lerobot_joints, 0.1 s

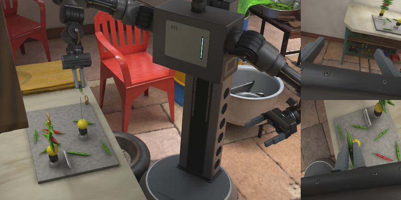R joints 119 51 -113 115 -43 7 -73, 569 -212 239, 39 51 -77, 79 -61 1, 11. L joints -32 50 60 128 -59 14 -113, 397 459 197, 80 -52 -30, -55 -83 -5, 110. Torso joints 674. Camera 1588 829 1040, -70 -49 -52, -58 81 2
{"right_j1.pos": 119.3, "right_j2.pos": 50.8, "right_j3.pos": -113.3, "right_j4.pos": 114.6, "right_j5.pos": -42.9, "right_j6.pos": 6.9, "right_j7.pos": -73.2, "right_grip.pos": 10, "left_j1.pos": -32.2, "left_j2.pos": 49.9, "left_j3.pos": 60.4, "left_j4.pos": 128.2, "left_j5.pos": -58.5, "left_j6.pos": 14.4, "left_j7.pos": -112.8, "left_grip.pos": 100, "t1.pos": 674.2}

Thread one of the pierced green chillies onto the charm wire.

{"right_j1.pos": 118.5, "right_j2.pos": 50.1, "right_j3.pos": -112.8, "right_j4.pos": 113.1, "right_j5.pos": -41.9, "right_j6.pos": 9.4, "right_j7.pos": -75.6, "right_grip.pos": 8, "left_j1.pos": -32.2, "left_j2.pos": 49.9, "left_j3.pos": 60.4, "left_j4.pos": 128.2, "left_j5.pos": -58.5, "left_j6.pos": 14.4, "left_j7.pos": -112.8, "left_grip.pos": 100, "t1.pos": 674.2}
